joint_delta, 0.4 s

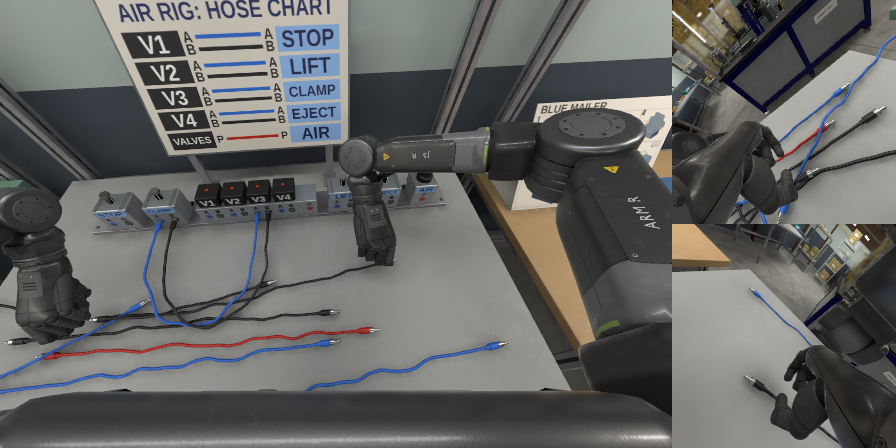R joints 89 19 -107 88 -62 96 50, 351 -95 918, -1 0 -100, -96 -28 0, 10, tips 17 30 106, 18 65 108, 6 44 74, -10 40 66, -21 39 59. L joints 98 90 -116 106 -82 106 22, 207 487 928, 0 0 -100, 100 8 0, 10, tips 18 -29 106, 17 -65 108, 6 -44 74, -10 -40 66, -21 -39 59. Torso joints 345. Base. Head 0 54. Camera 69 -5 1426, 58 0 -82, 0 -100 0

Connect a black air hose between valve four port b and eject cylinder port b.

R500501500500500500500501t500500500i500500500m500500501r500500500l499500499 L500500500501500500501501t500500500i501500500m500500500r500500499l501500499 B500487494 E499500
